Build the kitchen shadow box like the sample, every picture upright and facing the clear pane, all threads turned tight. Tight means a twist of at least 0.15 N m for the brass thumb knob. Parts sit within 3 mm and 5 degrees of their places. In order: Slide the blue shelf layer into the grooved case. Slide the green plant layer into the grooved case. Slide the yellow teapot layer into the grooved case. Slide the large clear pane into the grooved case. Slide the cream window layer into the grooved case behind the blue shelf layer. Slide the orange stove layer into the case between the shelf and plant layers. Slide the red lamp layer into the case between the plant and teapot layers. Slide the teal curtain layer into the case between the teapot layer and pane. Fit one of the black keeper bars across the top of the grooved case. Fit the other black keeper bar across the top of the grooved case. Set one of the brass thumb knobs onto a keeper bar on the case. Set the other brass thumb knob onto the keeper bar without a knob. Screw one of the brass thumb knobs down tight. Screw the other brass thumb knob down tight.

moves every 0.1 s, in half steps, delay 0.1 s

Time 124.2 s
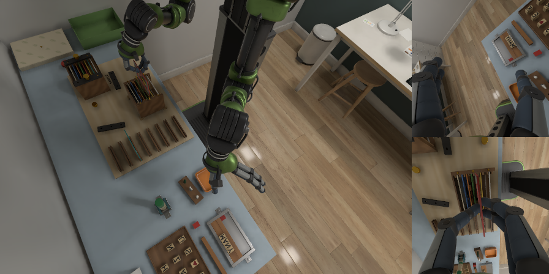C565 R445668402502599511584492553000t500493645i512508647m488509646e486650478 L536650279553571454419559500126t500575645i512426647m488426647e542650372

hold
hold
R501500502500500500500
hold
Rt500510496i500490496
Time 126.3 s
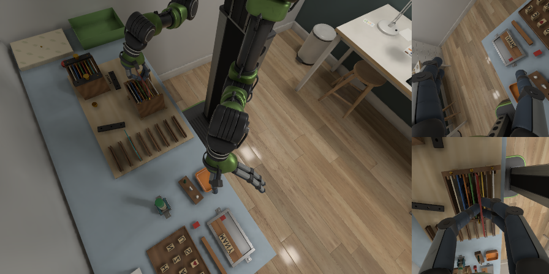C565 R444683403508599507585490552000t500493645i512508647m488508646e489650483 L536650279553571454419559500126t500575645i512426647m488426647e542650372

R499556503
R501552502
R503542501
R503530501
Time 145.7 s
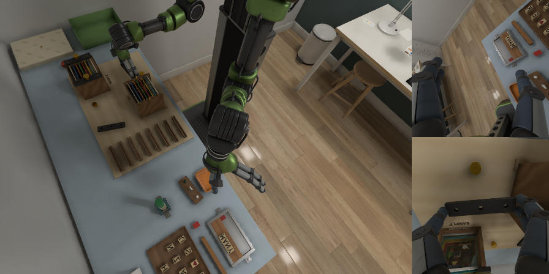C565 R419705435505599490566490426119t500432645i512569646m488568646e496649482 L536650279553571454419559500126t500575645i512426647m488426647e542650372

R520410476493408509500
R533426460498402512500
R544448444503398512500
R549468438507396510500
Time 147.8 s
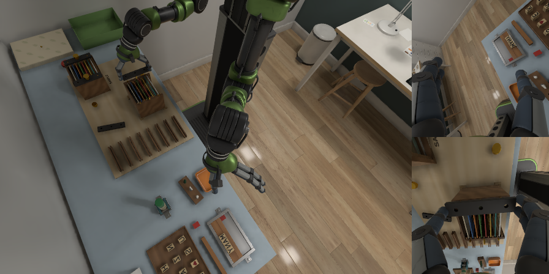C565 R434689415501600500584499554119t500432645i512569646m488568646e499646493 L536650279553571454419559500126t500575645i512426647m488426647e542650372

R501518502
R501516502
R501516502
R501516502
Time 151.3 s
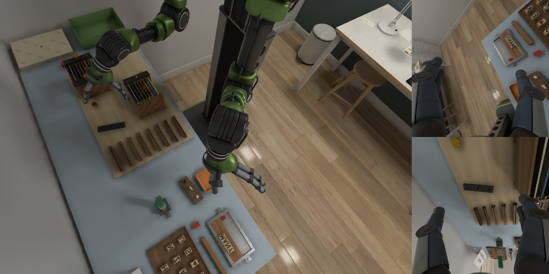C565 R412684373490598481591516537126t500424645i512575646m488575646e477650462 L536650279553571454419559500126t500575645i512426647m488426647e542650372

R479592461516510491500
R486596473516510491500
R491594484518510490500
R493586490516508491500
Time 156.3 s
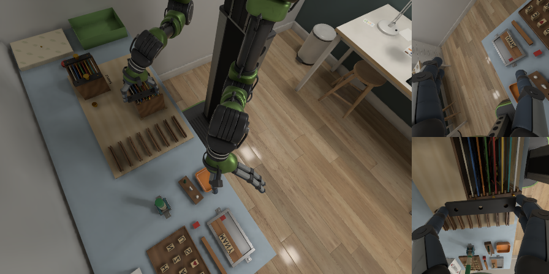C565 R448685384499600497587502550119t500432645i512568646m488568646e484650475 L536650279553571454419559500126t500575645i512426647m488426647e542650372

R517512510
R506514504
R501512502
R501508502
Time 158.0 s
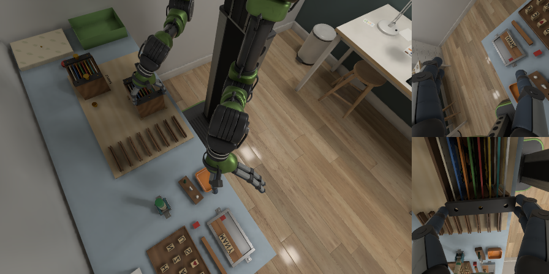C565 R453693386501600499584499554119t500432645i512568646m488568646e485650480 L536650279553571454419559500126t500575645i512426647m488426647e542650372

R501512502
R502510504
hold
R501504502
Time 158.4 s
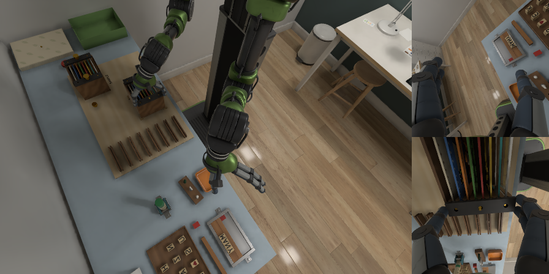C565 R453695386501600499584500554119t500432645i512568646m488568646e485650480 L536650279553571454419559500126t500575645i512426647m488426647e542650372

hold
hold
Rt500511502i500492502m500491502
Rt500504501i500497501m500497501
Rt500499500i500501500m500501500
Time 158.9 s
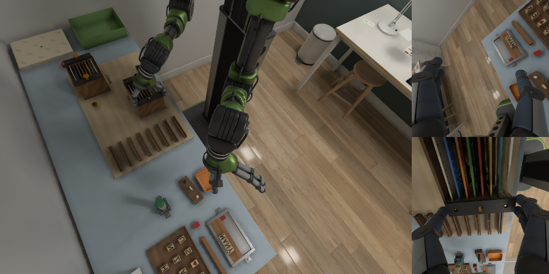C565 R453695386501600499584500554120t500431645i512569646m488569646e485650480 L536650279553571454419559500126t500575645i512426647m488426647e542650372

Rt500498500i500502500m500502500
Rt500497500i500503500m500503500
Rt500496500i500504500m500504500
Rt500494500m500504500
Rt500496501m500502501
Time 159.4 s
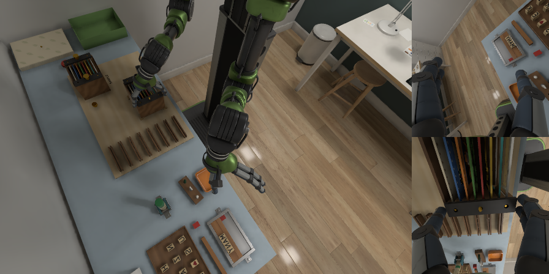C565 R453696386501600499584500554126t500427644i512573646m488573646e485650480 L536650279553571454419559500126t500575645i512426647m488426647e542650372

Rt500499501
Ri500500501
R500492504
R499466507
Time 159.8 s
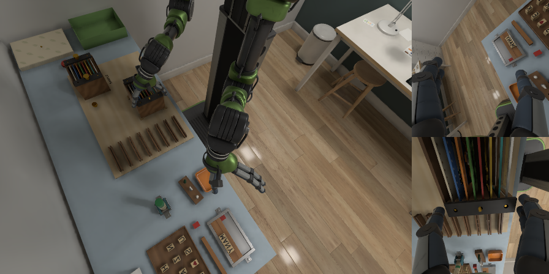C565 R453696386501600499584500554126t500424645i512575646m488575647e485650480 L536650279553571454419559500126t500575645i512426647m488426647e542650372

R496442517498502501500t500504500i500495500m500495500
R483440551496506502500t500512500i500488500m500488500
R469458590493512503500t500512500
R457478618493518503500t500511499i500489499m500490499
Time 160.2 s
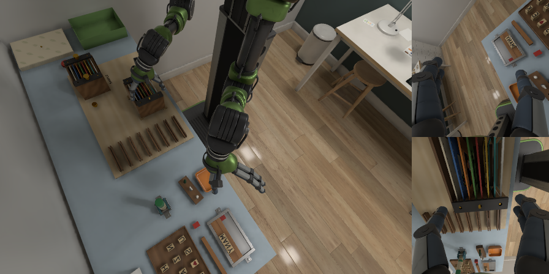C565 R451687391501600498585501552117t500432646i512566647m488566647e486650482 L536650279553571454419559500126t500575645i512426647m488426647e542650372

R454490631493522503500t500511500i500489500m500490500
R452500632494528502500t500511500i500489500m500489500
R454506631497532503500t500512500i500488500m500488500
R455516628499536503500t500512500i500489500m500489500
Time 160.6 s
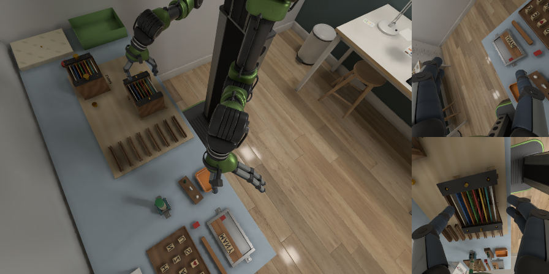C565 R443686413499600493592504539091t500446646i512553647m488554647e496646499 L536650280553571454419559500126t500575645i512426647m488426647e542650372

R455528624503540501500t500512500i500488500m500489500
R456550617506540498500t500512500i500488500m500488500
R460572606507540495500t500512500i500488500m500488500
R468594583508532492500t500512500i500488500m500488500
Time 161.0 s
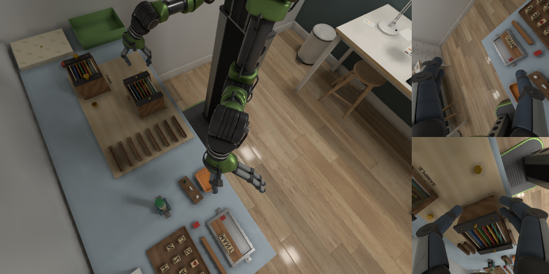C565 R435692434498600495598503517063t500460646i512539647m488540647e511640503 L536650279553571454419559500126t500575645i512426647m488426647e542650372

R478604560509524492500t500512500i500488500m500488500
R484594535508512492500t500511500i500489500m500488500
R493574518506506493500t500504499i500497499m500497499
R497550508t500503500i500497500m500497500
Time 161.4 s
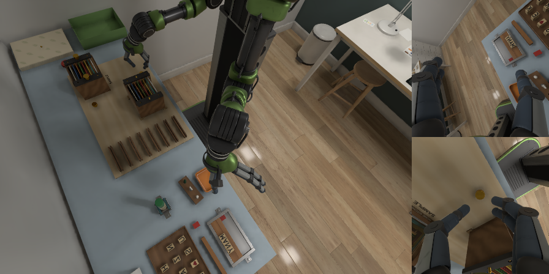C565 R431708444503600499600497504036t500474646i512526647m488527647e517641496 L536650279553571454419559500126t500575645i512426647m488426647e542650372

R501530502t500503499i500498499m500498499
R501516502t500507498i500494499m500494499
R501508502t500501500i500499500m500499500
Rt500503500i500497500m500497500
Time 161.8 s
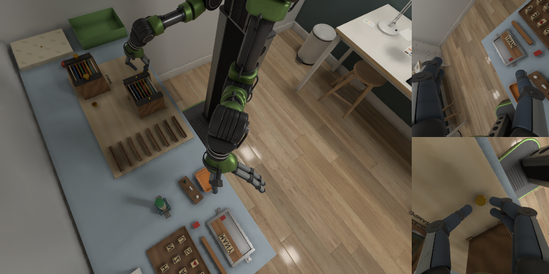C565 R431714445504600500600496503030t500477645i512524646m488525646e516642495 L536650279553571454419559500126t500575645i512426647m488426647e542650372

Rt500497501i500501501m500501501
Rt500498501i500500501m500499501
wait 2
R501518502
R501536502
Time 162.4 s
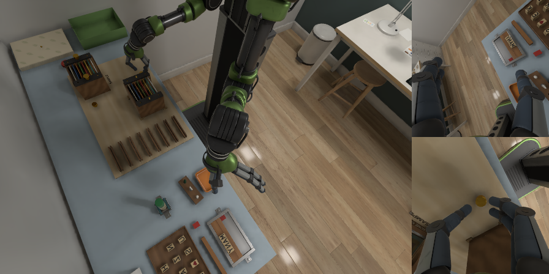C565 R431714445504600500600496503030t500476646i512523647m488523647e516642495 L536650279553571454419559500126t500575645i512426647m488426647e542650372

R500544500
R500538500t500505500i500495500m500495500
R500524500500498500500i500494500m500494500
R503512501t500506500i500494500m500494500
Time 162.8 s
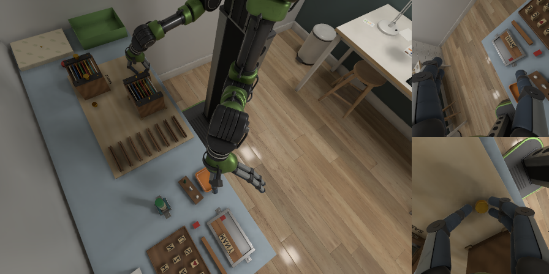C565 R431721445504600500600496503026t500478646i512521647m488521647e514642494 L536650279553571454419559500126t500575645i512426647m488426647e542650372

Rt500506500i500494500m500494500
R501500502500500500500t500506500i500494500m500494500
R501500502t500501499i500498499m500498499
Rt500504498i500496498m500496498
Rt500508496i500494497m500494497
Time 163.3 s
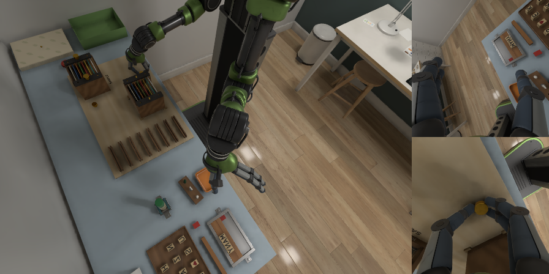C565 R431722445504600500600496504017t500482646i512516648m488516648e514643493 L536650279553571454419559500126t500575645i512426647m488426647e542650372

R501496502t500510496i500493497m500492497
R501472502
R502444499
R501418487500490500500
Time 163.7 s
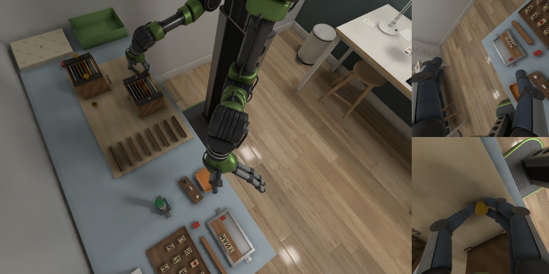C565 R431722445504600500600496504016t500483645i512516647m488516647e514642494 L536650279553571454419559500126t500575645i512426647m488426647e542650372

R503402472500480500500
R505396456498470501500
R508396442498462501500
R509402429498456501500
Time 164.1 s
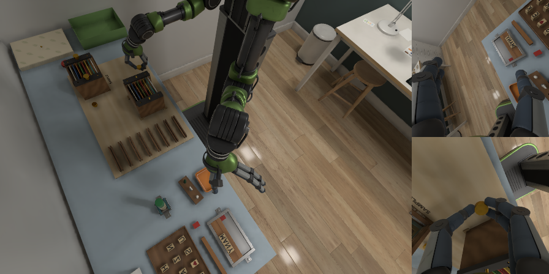C565 R431705441504600500599496513016t500483645i512516646m488516647e514642496 L536650279553571454419559500126t500575645i512426647m488426647e542650372

R509408418498452501500
R510422411500450500500
R510436411501452497500
R509454424501460497500
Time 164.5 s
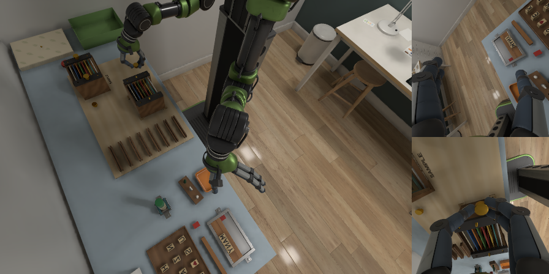C565 R433689427503600501591497540016t500483645i512516646m488516647e506644496 L536650279553571454419559500126t500575645i512426647m488426647e542650372

R506470443501470497500
R506490467
R503504488500492500500
R504510498
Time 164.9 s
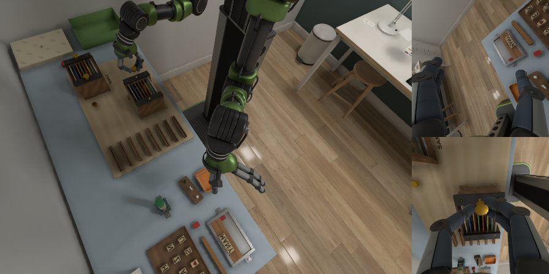C565 R434683416504600503581495558016t500483645i512516646m488516647e498647490 L536650279553571454419559500126t500575645i512426647m488426647e542650372

R501508502
R501506502
R501504502
hold
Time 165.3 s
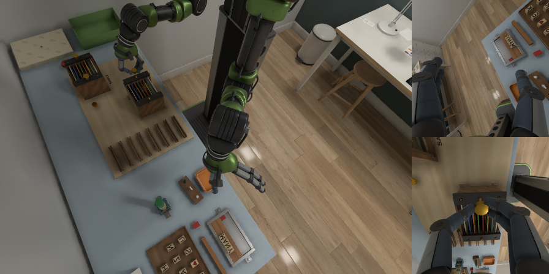C565 R434685415503600503581496559016t500483645i512516646m488516647e498647490 L536650279553571454419559500126t500575645i512426647m488426647e542650372

hold
hold
R502506504
R500514504
R500518504
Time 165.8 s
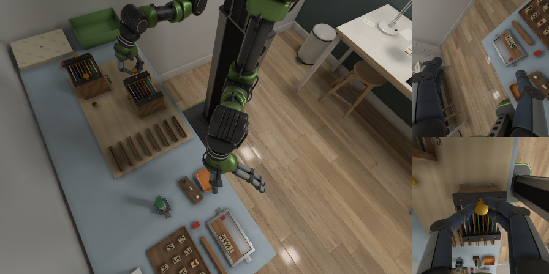C565 R434685415503600503581496559016t500483645i512516646m488516647e498647491 L536650279553571454419559500126t500575645i512426647m488426647e542650372

R502516504
R501514502
R503514501
R501512502
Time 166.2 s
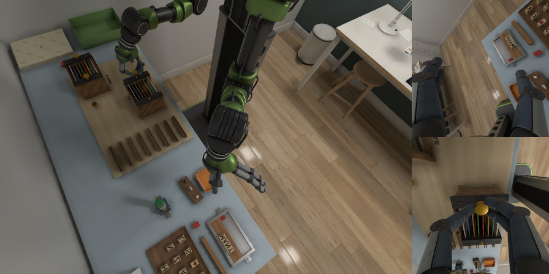C565 R434688415503600503581495559016t500483645i512516646m488516647e499647491 L536650279553571454419559500126t500575645i512426647m488426647e542650372

R501510502
R501508502
R501508502500506500500
R502506504500538500500
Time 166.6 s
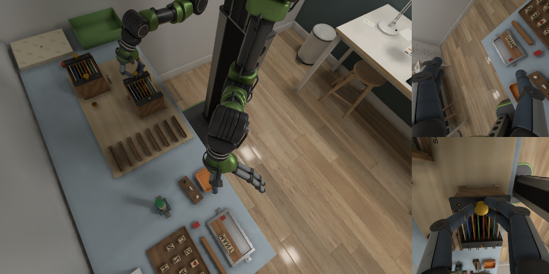C565 R434690415503600503581496559016t500483645i512516646m488516647e499647491 L536650279553571454419559500126t500575645i512426647m488426647e542650372

R502502504500576500500
R500502504500602500500
R500502504500612500500
R502500504500614500500
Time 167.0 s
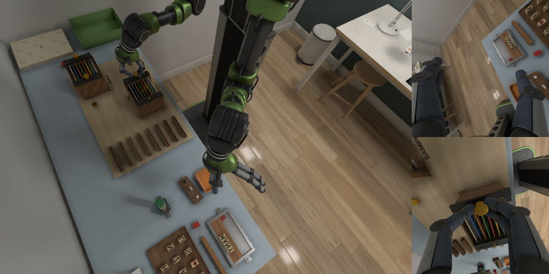C565 R434691415505600502594495534016t500483645i512515646m488515647e496648490 L536650279553571454419559500126t500575645i512426647m488426647e542650372

R502500506501616502500
R502500506501616502500
R502500504503608501500
R502500504502576499500
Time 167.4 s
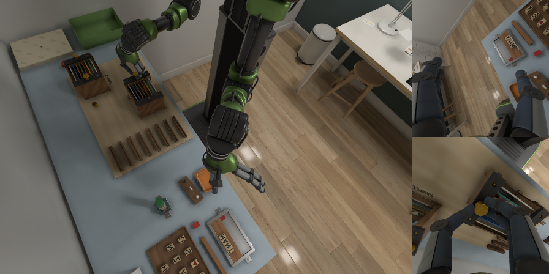C565 R434691416505600498594495467016t500483645i512515646m488515647e490649484 L536650279553571454419559500126t500575645i512426647m488426647e542650372

hold
R502502504500512500500
hold
hold
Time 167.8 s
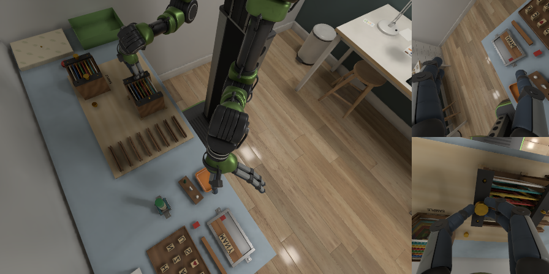C565 R434691416503600497572496431016t500483645i512515646m488516647e488650479 L536650279553571454419559500126t500575645i512426647m488426647e542650372

hold
hold
hold
Rt500504499i500497500m500496499
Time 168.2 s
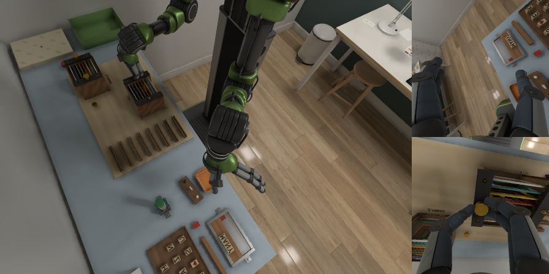C565 R434691416503600497572496431016t500483645i512515646m488516647e488650479 L536650279553571454419559500126t500575645i512426647m488426647e542650372

Rt500499500i500499500m500499500
Rt500498500i500501500m500501500
Ri500502500m500502500
Rm500501500
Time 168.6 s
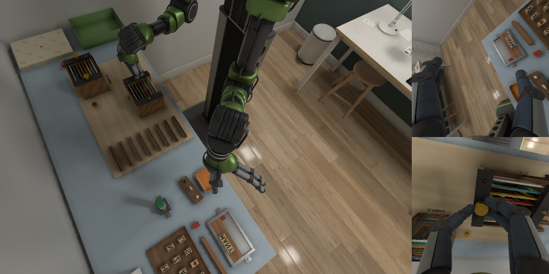C565 R434691416503600497572496431017t500482645i512516646m488516647e488650479 L536650279553571454419559500126t500575645i512426647m488426647e542650372

R501500502
R498484501496502502500t500497500i500503500m500503500
R496458500491504508500m500504500
R483452490483512512500t500497500i500504500m500506500
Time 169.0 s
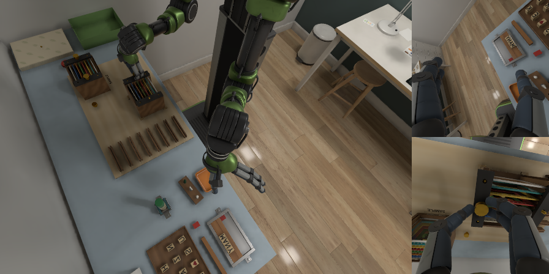C565 R434691416503600497572495431021t500480645i512518647m488518647e488650479 L536650279553571454419559500126t500575645i512426647m488426647e542650372

R462474477481528510500i500503500m500504500
R441502464479542507500t500498501m500502500
R432518457478548505500
R429522456480548504500t500499500i500501500
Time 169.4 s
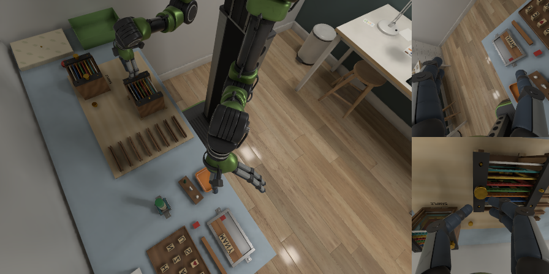C565 R428686412496599486562492422028t500477645i512522647m488523647e486650476 L536650280552571454419559500126t500575645i512426647m488426647e542650372

R429522456481546506500
R430522458483544505500
R432522457485544504500
R430524458486544504500
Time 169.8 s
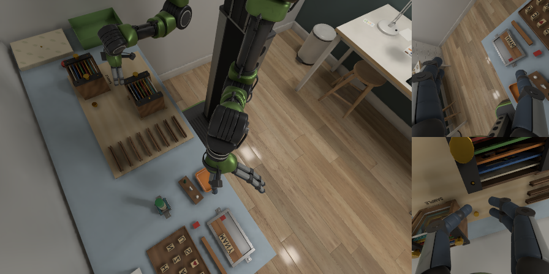C565 R417690405489597478540484410030t500476645i512523647m488523647e480650468 L535650279553571454419559500126t500575645i512426647m488426647e542650372

R430526458488544503500
R430530463492544501500
R430534464494544501500
R434538472497544499500
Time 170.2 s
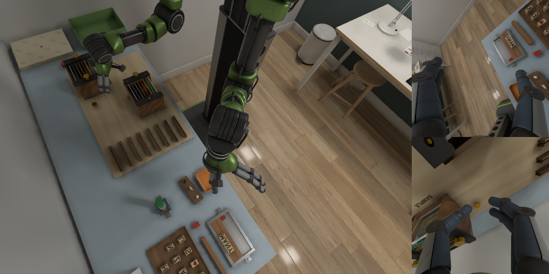C565 R402695396480595475512477403030t500476645i512523647m488523647e472649458 L536650279553571454419559500126t500575645i512426647m488426647e542650372

R436542477500542496500
R444544485506540493500
R450544491509538492500
R460540498511532491500
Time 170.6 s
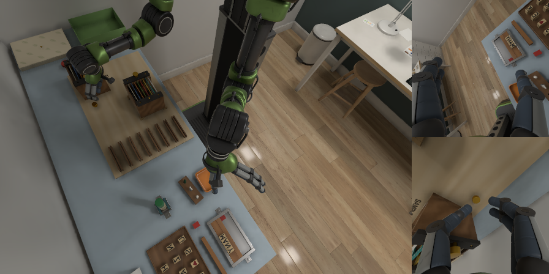C565 R391703392476595481486477404030t500476645i512523647m488523647e461644448 L536650279553571454419559500126t500575645i512426647m488426647e542650372

R468534503513526490500
R476528504515520489500
R483524505516518487500
R487518505515514489500
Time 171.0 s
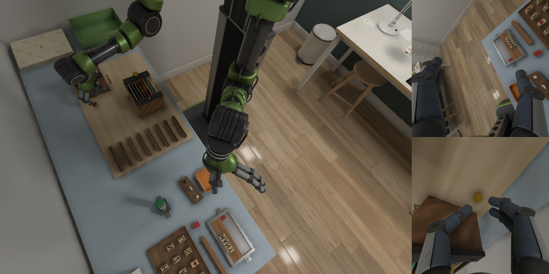C565 R384709391480598493468486406030t500476645i512523647m488523647e451638439 L536650279553571454419559500126t500575645i512426647m488426647e542650372

R492512506511510491500
R495510504
R499510503
R501512502
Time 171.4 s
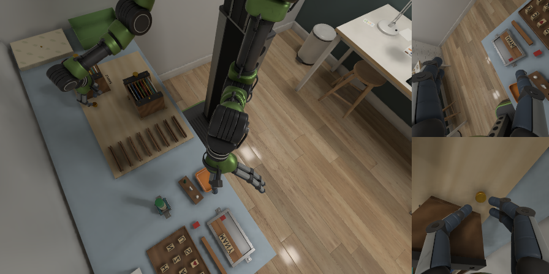C565 R382713392485599501461495408030t500476645i512523647m488523647e443632433 L536650279553571454419559500126t500575645i512426647m488426647e542650372

R503508501
R501506502
R501502502500500500500
hold
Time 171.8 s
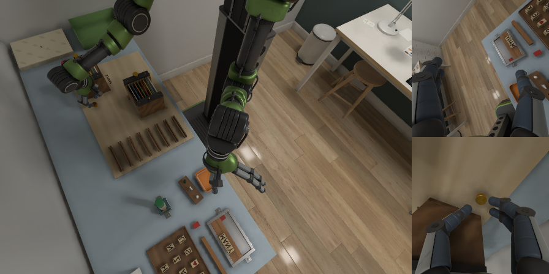C565 R382714392485599501461496408030t500476645i512523647m488523647e443631432 L536650279553571454419559500126t500575645i512426647m488426647e542650372

hold
R503516501
R503532501
R503540501
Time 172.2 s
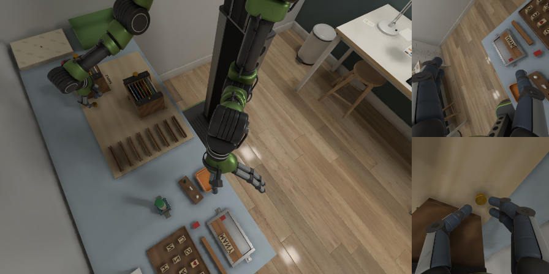C565 R382715392485599502461496408030t500476645i512523647m488523647e442631432 L536650279553571454419559500126t500575645i512426647m488426647e542650372

R503536501t500503500i500496500m500495499
R503522501t500504500i500495500m500494499
R503510503t500504500i500495500m500494500
Rt500504500i500495500m500495500
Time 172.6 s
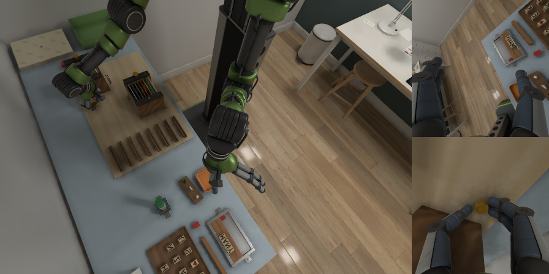C565 R382722392486599502461496408025t500478645i512520647m488520646e439627429 L536650279553571454419559500126t500575645i512426647m488426647e542650372

Rt500504500i500495500m500495500
Rt500504500i500495500m500495500
Rt500500501i500499500m500499500
Rt500503499i500498499m500497499
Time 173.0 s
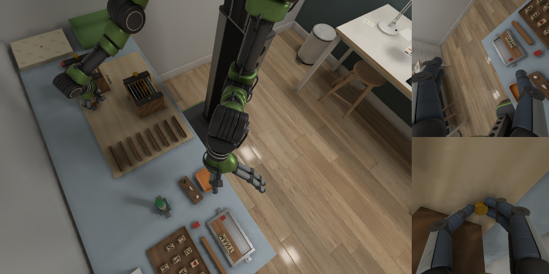C565 R383722392485599502461496408018t500481646i512516647m488516647e439627429 L536650279553571454419559500126t500575645i512426647m488426647e542650372

Rt500507497i500495498m500495498
Rt500509496i500494497m500493497
R501494502
R499472503t500508497i500493497m500492497
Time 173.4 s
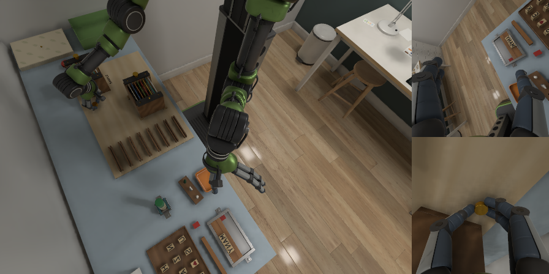C565 R383722392486599502461496408016t500482645i512515646m488516647e439627429 L536650279553571454419559500126t500575645i512426647m488426647e542650372

R501448502498500501500i500493498
R502446499491494504500
R507458495483488505500
R507470491477484508500
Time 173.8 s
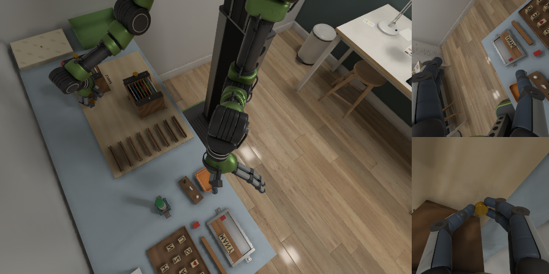C565 R382716391485599500462494408016t500482645i512515646m488516647e443631433 L536650279553571454419559500126t500575645i512426647m488426647e542650372

R506474489475480507500
R510468483472472505500
R517460478469460504500
R529450472467446505500
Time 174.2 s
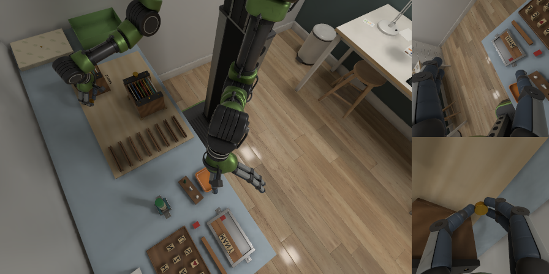C565 R384710388482596480477477406016t500482645i512515646m488516647e451639440 L536650279553571454419559500126t500575645i512426647m488426647e542650372

R543446473467434505500
R559442475469422504500
R571442478474412505500
R582446484479404507500
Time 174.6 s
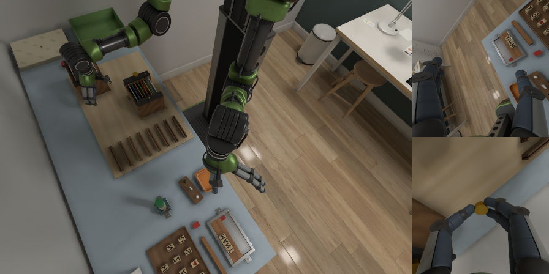C565 R392700382493590457516458410016t500482645i512515646m488516647e460644449 L536650279553571454419559500126t500575645i512426647m488426647e542650372

R592452491485400511500
R597458498488396514500
R598460501492394517500
R600466505496392521500
